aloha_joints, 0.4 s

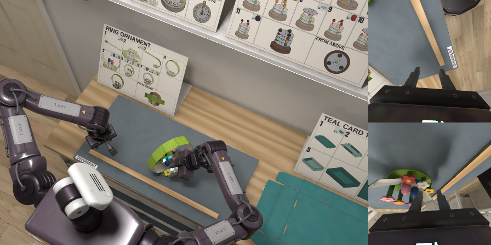R joints 61 34 -78 84 -69 12 20, 443 -26 859, -25 56 -79, -91 -41 0, 35. L joints 117 49 -134 125 -71 -10 -140, 403 272 926, 13 22 -97, -86 50 -1, 50. Torso joints 757. Base. Camera -80 -370 2398, 43 23 -87, 46 -89 -1
[2.037, 0.848, -2.337, 2.176, -1.232, -0.175, -2.438, 0.45, 1.068, 0.588, -1.358, 1.461, -1.206, 0.217, 0.350, 0.32, 0.757, 0.000, 0.000, 0.000]

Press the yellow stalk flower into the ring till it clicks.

[2.037, 0.848, -2.337, 2.177, -1.232, -0.176, -2.437, 0.45, 1.216, 0.840, -1.432, 1.610, -1.252, 0.431, 0.295, 0.47, 0.757, 0.000, 0.000, 0.000]
